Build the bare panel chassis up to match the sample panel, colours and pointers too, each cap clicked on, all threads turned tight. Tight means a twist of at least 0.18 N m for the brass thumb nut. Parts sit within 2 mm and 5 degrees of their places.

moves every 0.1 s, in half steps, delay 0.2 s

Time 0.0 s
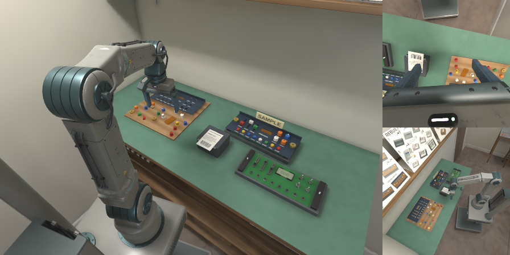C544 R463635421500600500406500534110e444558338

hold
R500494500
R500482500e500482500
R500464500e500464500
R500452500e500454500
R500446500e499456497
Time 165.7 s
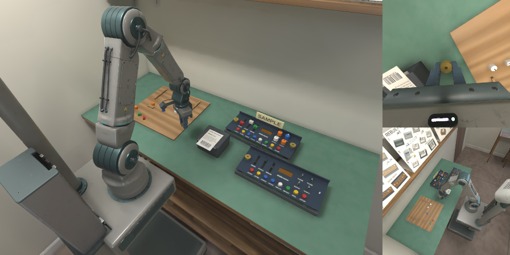C544 R485683443499600500448499585023e454552405

R610500426500476500500e555508473
R610500426501478498500e553510472
R609500428501478498500e557512467
R609500428498476499500
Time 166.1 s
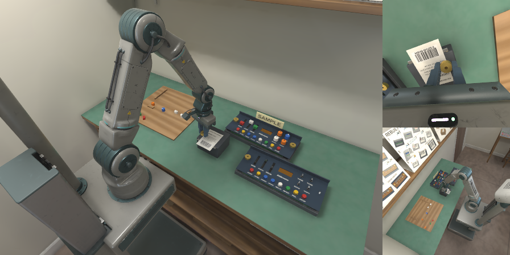C544 R508683428499600501434499575023e466553399

R609500428498476499500
R609500428501476498500
R610500426501478498500
R610502426500478500500
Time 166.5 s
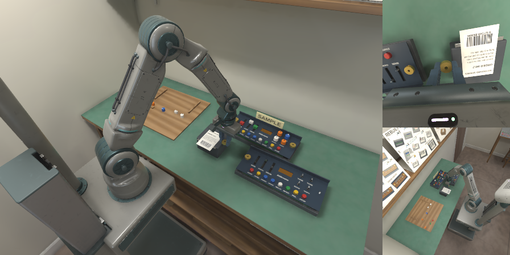C544 R531683412500600500422500562023e479557391

R611502428500478500500
R611500428501478498500
R609500428501478498500
R609500428501476498500
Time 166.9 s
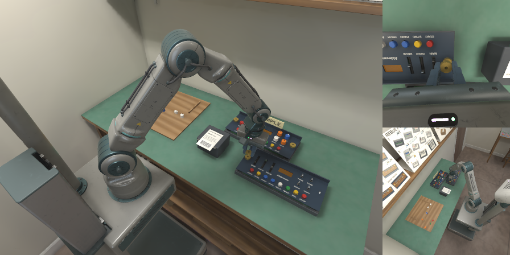C544 R555683396499600500413499549023e493565382

R609500428500476500500
R609500428500478500500
R610502426501478498500
R610502426501478498500
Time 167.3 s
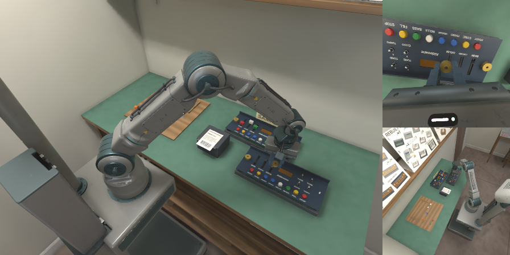C544 R578683380499600500406499533023e506576372

R609502428501478498500
R602504433499478497500
R590508441499482497500
R563516461501488498500
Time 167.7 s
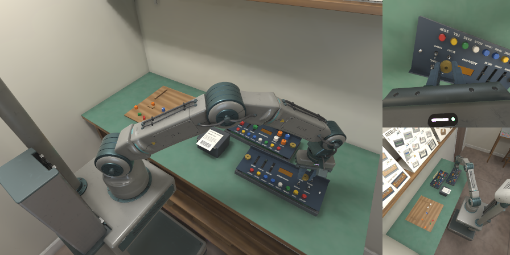C544 R600684365499600500401499517023e518596363

R534524479501492498500
R515516492
R505504498
hold
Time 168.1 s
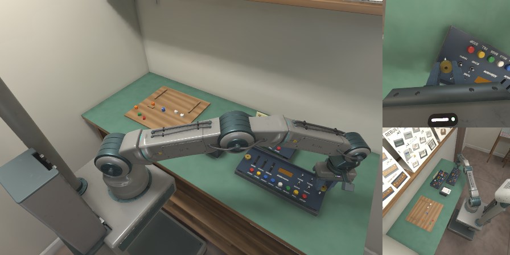C544 R609688359499600500401499511023e523612360

hold
R499508502
R497516501
R497520501
R500518500
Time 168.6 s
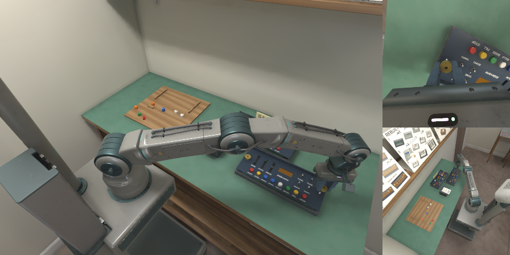C544 R609689359500600500401500511023e523612360

R500516500
R500512500
R500508500
R500506500
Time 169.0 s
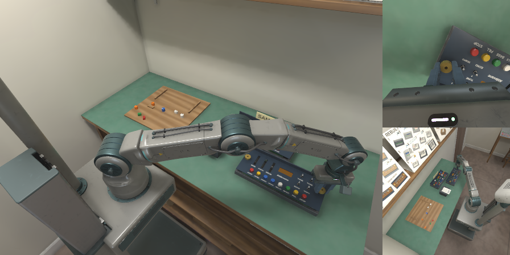C544 R609693359500600500401500511023e524614360

hold
hold
R500502500500546500500
R500502500500590500500
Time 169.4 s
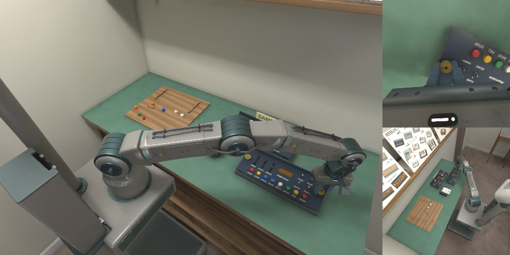C544 R609693359500600500401500511023e524614360

R500502500499610502500
R500502500499610502500
R499502502499610502500
R499502502499610502500
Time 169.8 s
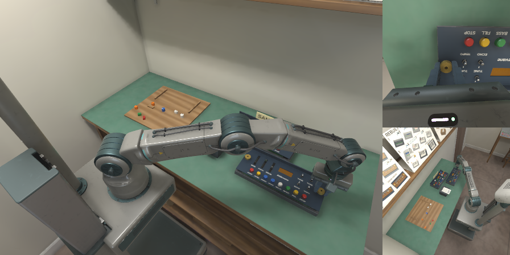C544 R609693359500600500425500567023e524614362

R499502502499610502500
R499502502499612502500
R499502502499612502500
R499502502499610502500
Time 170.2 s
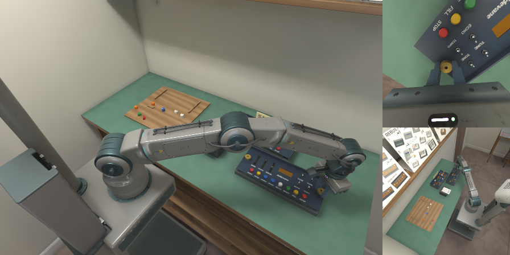C544 R609693359500600500497500600023e524614365

R499502502499610502500
R499502502499610502500
R499502502499610502500
R499502502499610502500
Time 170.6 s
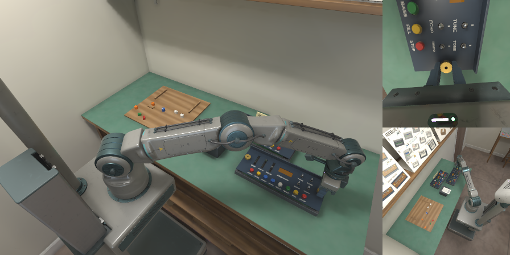C544 R609693359500600500570500571023e524615367

R499502502499612502500
R499502502499612502500
R501502503499610502500
R501502503499610502500
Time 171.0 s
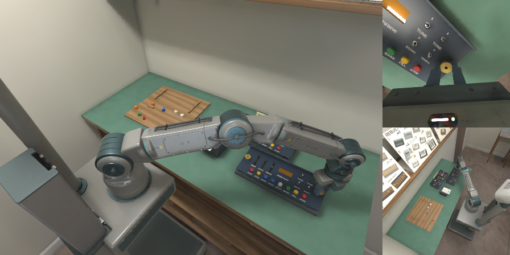C544 R609693359500600500600500498023e524615369

R501502503499610502500
R501502503499610502500
R501502503499610502500
R501502503500604500500
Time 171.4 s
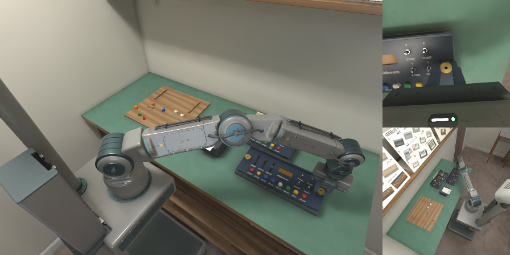C544 R609693359500600500568500426023e524617371

R502502501500566500500
hold
R502502501500504500500
hold
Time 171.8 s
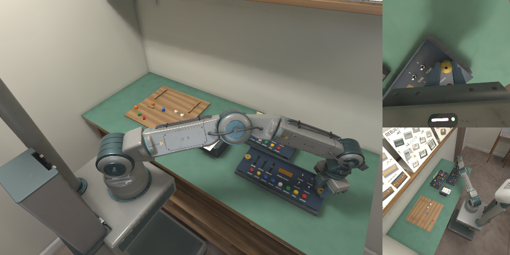C544 R609693359500600500515500401023e524617373

hold
R500500500500500500500
hold
hold
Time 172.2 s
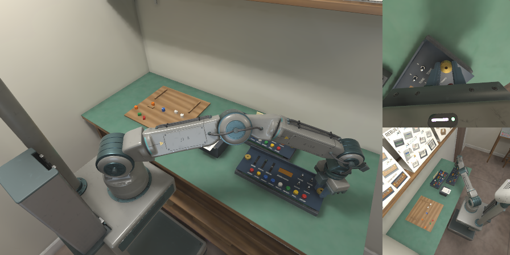C544 R609693359500600500514500401023e524617373

hold
R500500500500500500510
R500500500500500500508
hold
hold
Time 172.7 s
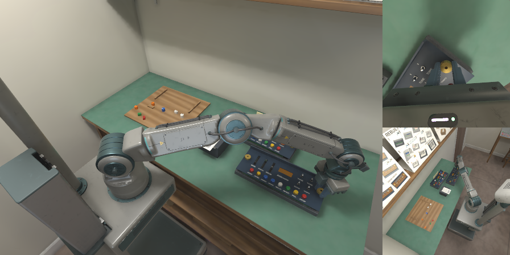C544 R609693359500600500513500401031e524617373

R500500500500496500500
R502500501500464500500
R502502501500422500500
R500502500500398500500
R500500500500394500500
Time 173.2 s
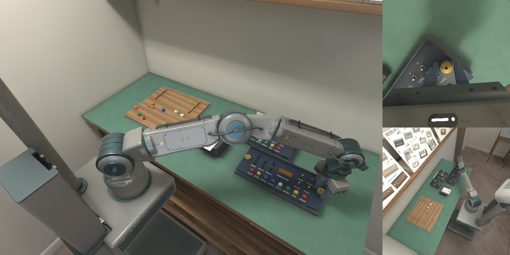C544 R609694359500600500531500405031e524617372

R500498500500394500500
R500498500501392498500
R500500500503392499500
R500500500502392501500
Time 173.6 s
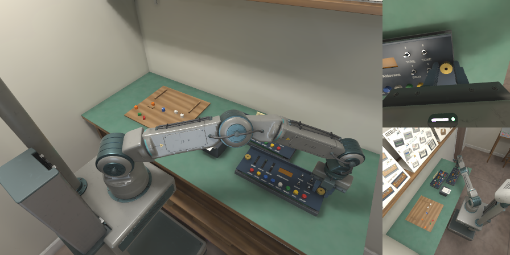C544 R609694359500600500589500454031e524616370

R500500500500394500500
R499500502500394500500
R498498499500394500500
R501500498500392500500
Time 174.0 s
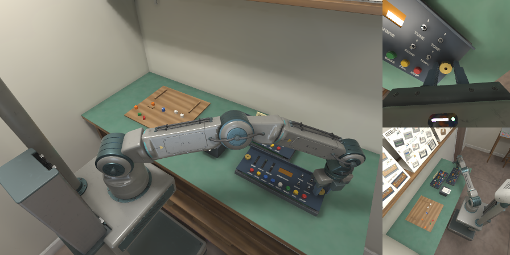C544 R609694359500600500595500530031e524615368

R500500500500392500500
R499500502500392500500
R500500500502394501500
R500500500502394501500
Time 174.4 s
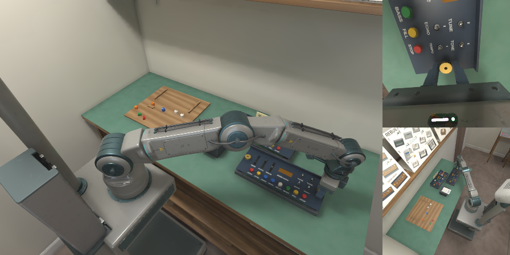C544 R609694359500600500545500589031e524615365

R500500500501394498500
R500498500501392498500
R498498499500392500500
R500500500500394500500
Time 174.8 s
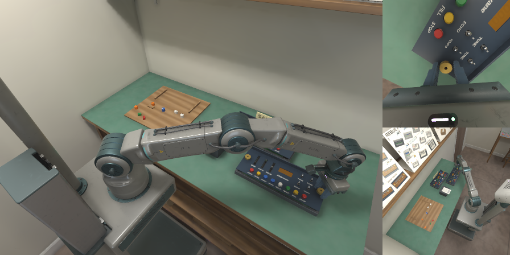C544 R609694359500600500470500595031e524614363

R499500502500394500500
R499500502500392500500
R500500500500392500500
R500500500502394501500
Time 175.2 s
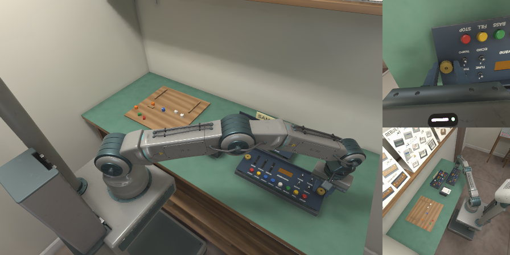C544 R609694359500600500411500546031e524614361

R500498500503394499500
R500500500501392498500
R500500500501392498500
R500500500500396500500
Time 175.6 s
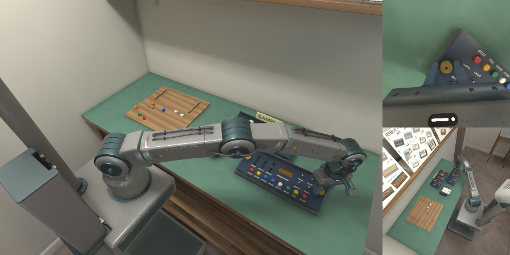C544 R609694359500600500405500469031e524615358

R500500500500430500500
R499500502500470500500
hold
R500500500500500500469
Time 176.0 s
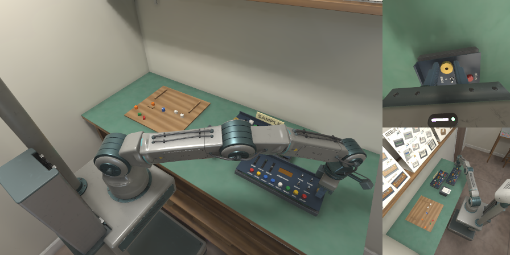C544 R609694359500600500439500420031e524615357

hold
hold
hold
R501500503501504498500
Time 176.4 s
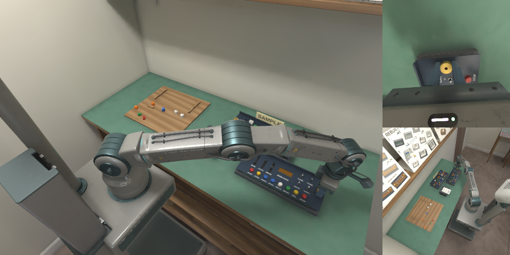C544 R609694359500600500440499420023e524615357

R500500500500536500500
R500500500500576500500
R500500500500600500500
R500500500500606500500
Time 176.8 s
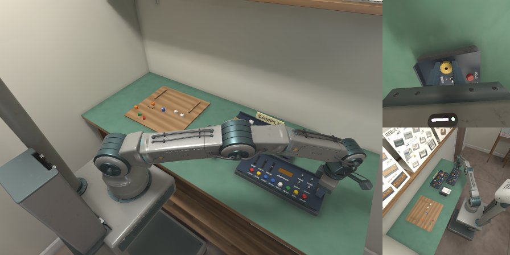C544 R609694359500600500421500439023e524615357

R499500502500608500500
R499500502499608502500
R499500502499608502500
R500500500499606502500
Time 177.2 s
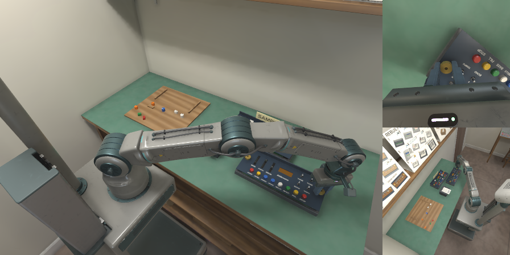C544 R609694359500600500401500512023e524614360

R500500500499606502500
R500500500499608502500
R500500500499608502500
R500500500499606502500
